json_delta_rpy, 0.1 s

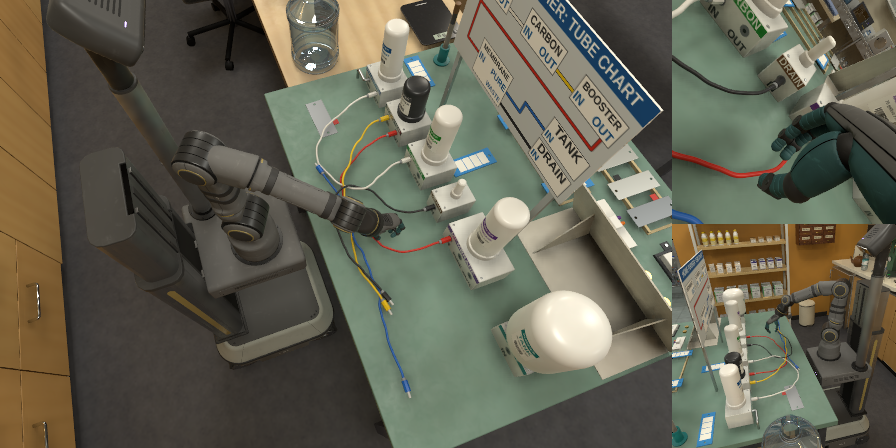R 378 -153 87, 0 -9 -100, 100 3 0, 24, tips 13 21 104, 20 57 105, 6 58 105. Base. Camera 124 -493 1043, 14 39 -91, 94 -34 0

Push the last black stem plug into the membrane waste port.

{"arm": {"position": {"x": -4.7, "y": -14.5, "z": -3.7}, "rotation": {"roll": -0.3, "pitch": -0.5, "yaw": 4.0}}}
